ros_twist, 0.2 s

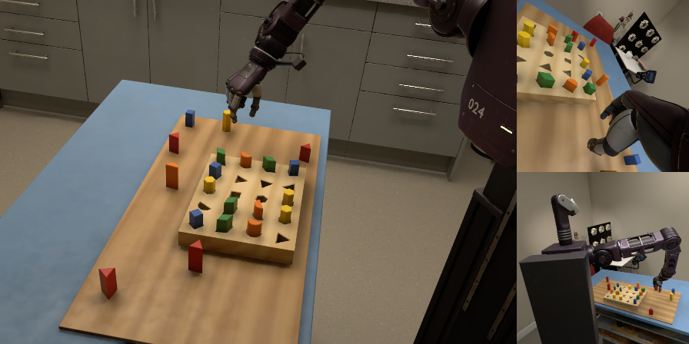R 306 -483 103, 0 0 -100, 94 33 0, 23, tips 12 14 104, 12 64 106, 5 36 62, -8 33 55, -18 33 50. Base. Camera 676 475 675, -33 -75 -58, -93 35 8

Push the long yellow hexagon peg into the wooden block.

twist: {linear: {x: 0.022, y: -0.229, z: -0.023}, angular: {x: -0.01, y: -0.02, z: 0.43}}
gripper: {position: 0.023}
thumb: {thumb_x: 0.000, thumb_y: 0.000, thumb_z: 0.000}
index: {index_x: 0.000, index_y: 0.000, index_z: 0.000}
middle: {middle_x: 0.000, middle_y: 0.000, middle_z: 0.000}
ring: {ring_x: 0.000, ring_y: 0.000, ring_z: 0.000}
little: {little_x: 0.000, little_y: 0.000, little_z: 0.000}
cmd_vel: {linear: {x: 0.000, y: 0.000}, angular: {z: 0.00}}
